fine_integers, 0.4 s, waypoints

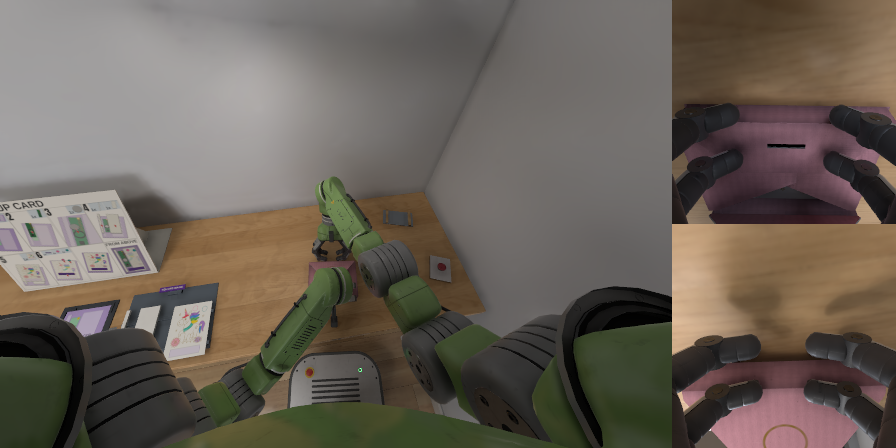R 465 -4 21, -43 1 -90, -2 -100 0, 28, tips 18 -22 130, 18 22 131, -18 21 130, -18 -24 131. L 336 -4 24, 24 -1 -97, 2 100 0, 60, tips 19 38 138, 18 -38 139, -18 -38 138, -18 38 138. Base. Head -2 55. Camera 107 -2 747, 57 -3 -82, -4 -100 0
46521,-421,2077,-30616,357,6845,2780,1824,-2197,13050,1842,2183,13088,-1842,2137,12999,-1842,-2363,13086,33619,-372,2394,244,28972,-103,6039,1919,3799,13850,1842,-3840,13899,-1842,-3810,13791,-1842,3808,13758,0,0,0,-433,9591

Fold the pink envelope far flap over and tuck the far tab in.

44369,-415,2084,-30992,288,4660,2747,1824,-2200,13051,1842,2254,13125,-1842,2268,13049,-1842,-2502,13215,33752,-261,2165,275,27231,-105,5987,1878,3834,13854,1842,-3756,13859,-1842,-3949,13859,-1842,3999,14053,-11,3,1,-433,9568
